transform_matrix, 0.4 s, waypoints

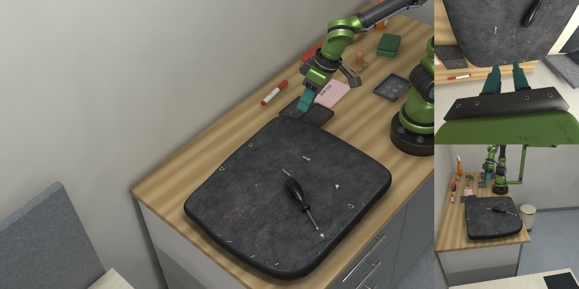R 327 -170 278, 30 -24 -93, 93 30 22, 28. Camera 1174 509 1271, -43 -55 -72, -70 70 -11
matrix: -0.225 0.928 0.296 0.327 0.925 0.299 -0.236 -0.170 -0.307 0.221 -0.926 0.278; gripper: 0.028

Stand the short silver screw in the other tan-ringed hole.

matrix: -0.832 0.516 0.202 0.324 0.401 0.812 -0.424 -0.161 -0.383 -0.272 -0.883 0.241
